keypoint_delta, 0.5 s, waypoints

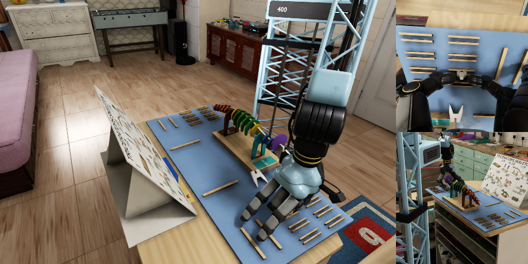R 241 529 414, 0 100 1, -88 0 -47, 24, tips 0 -25 158, 30 124 157, 0 22 160, -30 125 157. Base. Camera 1348, 0 56 83, 100 1 0

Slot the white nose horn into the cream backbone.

R500508500497500496505500501t500502500i500500501m500498500r500500500 B500500500
